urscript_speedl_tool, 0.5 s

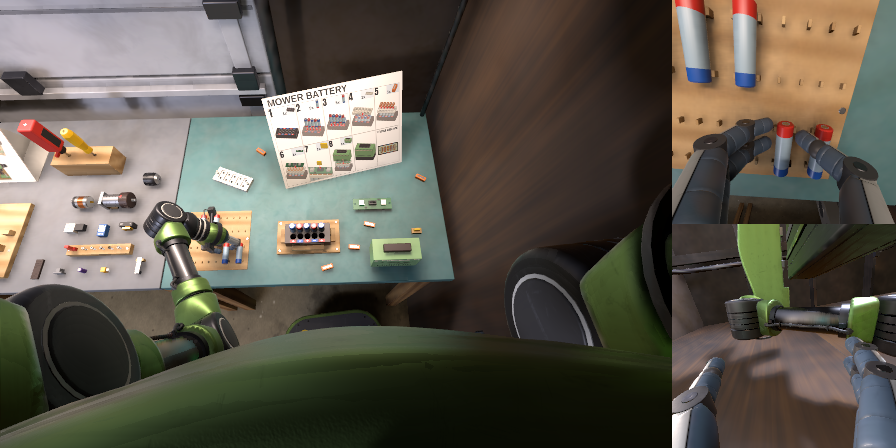R 229 519 -60, 3 -99 -13, 9 13 -99, 126, tips 0 -75 146, 12 74 147, -12 74 147. L -346 912 286, 0 100 0, 100 -1 3, 24, tips 0 21 145, 12 -20 146, -12 -21 147. Base. Head -7 68. Camera 1794, 0 93 37, 100 0 0

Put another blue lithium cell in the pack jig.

speedl(in_tool([0.000, 0.000, 0.000, 0.00, 0.00, 0.00]), a=5) # right
rq_move(0) # right
set_thumb([0.000, 0.000, 0.000]) # right
set_index([0.000, 0.000, 0.000]) # right
set_middle([0.000, 0.000, 0.000]) # right
speedl(in_tool([-0.002, 0.000, 0.000, 0.00, 0.00, 0.00]), a=5) # left
rq_move(219) # left
set_thumb([0.000, 0.002, 0.000]) # left
set_index([0.000, 0.012, 0.000]) # left
set_middle([0.000, 0.015, 0.000]) # left
set_base([0.000, 0.000, 0.000])
set_head([0.00, 0.00])
